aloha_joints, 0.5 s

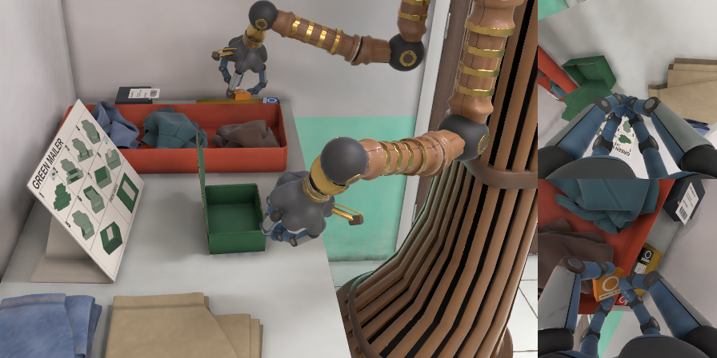R joints 5 -4 0 113 -21 -90 98, 575 -381 185, 28 -38 -88, -32 -90 29, 27, tips 0 -44 177, 0 -8 168, -7 3 170, -53 2 180. L joints 14 -2 25 111 36 -105 -84, 517 398 198, 36 -43 -83, -45 70 -55, 0, tips 0 7 179, 11 -1 181, 3 -12 181, -7 -4 179. Torso joints 589. Base. Camera 628 1433 976, -8 -84 -53, -100 8 2
[0.250, -0.032, 0.433, 1.933, 0.630, -1.831, -1.465, 0.00, 0.000, 0.007, 0.179, 0.011, -0.001, 0.181, 0.003, -0.012, 0.181, -0.007, -0.004, 0.179, 0.086, -0.068, -0.007, 1.977, -0.369, -1.568, 1.705, 0.14, 0.000, -0.044, 0.177, 0.000, -0.008, 0.168, -0.007, 0.003, 0.170, -0.053, 0.002, 0.180, 0.589, 0.000, 0.000, 0.000]

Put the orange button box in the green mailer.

[0.250, -0.031, 0.433, 1.932, 0.630, -1.830, -1.466, 0.00, 0.000, -0.020, 0.160, -0.031, 0.000, 0.149, 0.000, 0.029, 0.149, 0.030, 0.000, 0.150, -0.047, -0.138, -0.145, 2.026, -0.351, -1.495, 1.653, 0.07, 0.000, -0.041, 0.176, -0.010, 0.000, 0.161, 0.001, -0.009, 0.161, -0.049, -0.001, 0.179, 0.589, 0.000, 0.000, 0.000]
